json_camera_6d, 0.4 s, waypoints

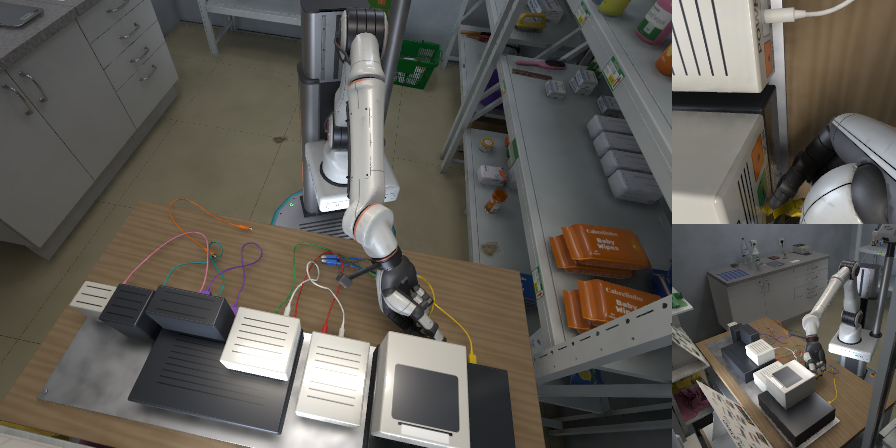R 205 246 697, 66 70 -27, -10 44 89, 0, tips 12 57 174, 26 79 178, 9 64 89, -15 61 79, -31 60 72. Base. Camera 810, 5 -57 -82
{"arm": {"position": [0.205, 0.246, 0.697], "rotation": [-0.743, 0.566, -0.357, -0.095, 0.438, 0.894], "gripper": 0.000, "thumb": [0.012, 0.057, 0.174], "index": [0.026, 0.079, 0.178], "middle": [0.009, 0.064, 0.089], "ring": [-0.015, 0.061, 0.079], "little": [-0.031, 0.060, 0.072]}, "base": [0.000, 0.000, 0.000]}

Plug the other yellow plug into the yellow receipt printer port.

{"arm": {"position": [0.205, 0.250, 0.692], "rotation": [-0.745, 0.570, -0.348, -0.062, 0.459, 0.886], "gripper": 0.000, "thumb": [0.024, 0.079, 0.166], "index": [0.028, 0.054, 0.167], "middle": [0.009, 0.063, 0.090], "ring": [-0.015, 0.062, 0.079], "little": [-0.031, 0.060, 0.072]}, "base": [0.000, 0.000, 0.000]}
